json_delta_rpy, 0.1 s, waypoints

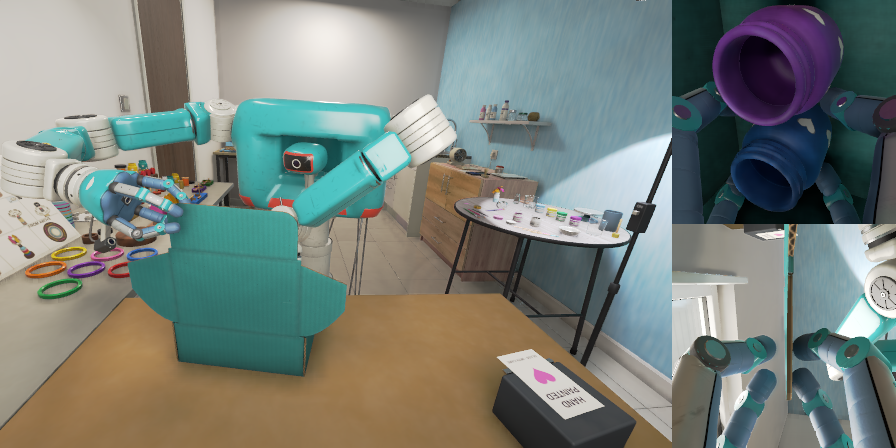R 529 -98 277, -6 97 -24, -70 13 70, 18, tips 0 -16 123, 17 0 123, 0 15 123, -17 0 123. L 459 30 30, 38 2 -92, -61 -74 -27, 62, tips 0 38 123, 37 0 123, 0 -38 123, -37 0 123. Base. Camera 919 182 425, -94 -11 -32, -14 99 6

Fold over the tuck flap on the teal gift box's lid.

{"right": {"position": {"x": -0.2, "y": 0.1, "z": 0.1}, "rotation": {"roll": -0.4, "pitch": 0.6, "yaw": 0.0}, "grip": 0.07, "thumb": {"thumb_x": 0.0, "thumb_y": 5.0, "thumb_z": 0.0}, "index": {"index_x": -5.0, "index_y": 0.0, "index_z": 0.0}, "middle": {"middle_x": 0.0, "middle_y": -5.0, "middle_z": 0.0}, "ring": {"ring_x": 5.0, "ring_y": 0.0, "ring_z": 0.0}}, "left": {"position": {"x": 0.2, "y": 0.7, "z": -4.1}, "rotation": {"roll": 0.3, "pitch": -4.1, "yaw": 0.0}, "grip": 0.50, "thumb": {"thumb_x": 0.0, "thumb_y": 0.2, "thumb_z": 0.0}, "index": {"index_x": 0.2, "index_y": 0.0, "index_z": -0.1}, "middle": {"middle_x": 0.0, "middle_y": -0.6, "middle_z": -0.1}, "ring": {"ring_x": -1.2, "ring_y": 0.0, "ring_z": -0.1}}, "base": {"forward": 0.1, "left": 0.1, "turn_left": -0.1}}
